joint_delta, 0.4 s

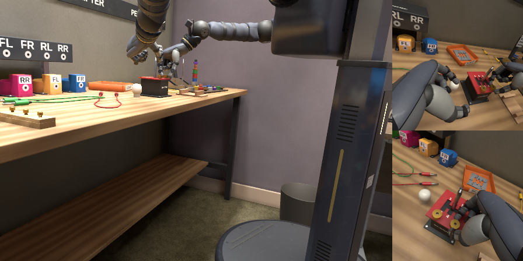R joints 79 8 -91 82 63 -47 56, 543 165 841, -18 30 -94, 85 53 1, 8, tips 15 30 125, 15 64 125, 7 44 74, -10 41 66, -21 39 60. L joints 96 102 -120 130 37 -12 106, 443 305 893, 33 -75 -57, -91 -41 0, 30, tips 15 -16 124, 15 -78 125, 6 -43 74, -10 -40 66, -21 -39 60. Torso joints 608. Base. Camera -369 846 882, 71 -67 -22, -67 -74 7

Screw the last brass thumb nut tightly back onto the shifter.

R500501500500500501499492t505542478i508461478m500500495r500500496l501500496 L501499500500499498501499t500500500i500500500m500500499r500500500l500500500 B500500500
